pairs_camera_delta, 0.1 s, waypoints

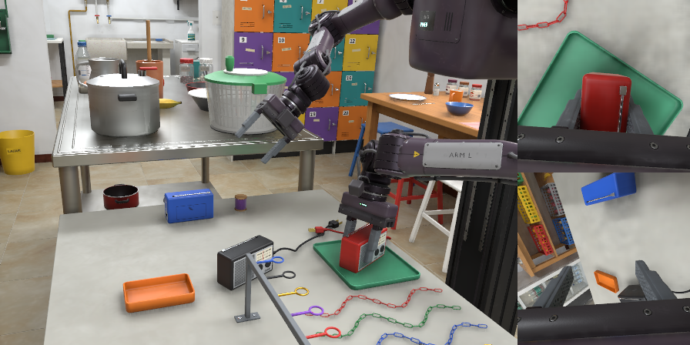R -13 -63 1131, -68 73 -6, 67 66 34, 80. L 210 171 1015, -21 97 12, -73 -24 64, 45. Base. Camera 515, 3 -95 -32

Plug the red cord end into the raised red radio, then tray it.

R: position x=+0 y=+0 z=+0 rotation rx=+0.4 ry=+0.4 rz=-0.1 | L: position x=+1 y=+2 z=+1 rotation rx=+0.0 ry=-0.7 rz=+0.5 grip=-10 | base forward=+0 left=+0 turn_left=+0.0
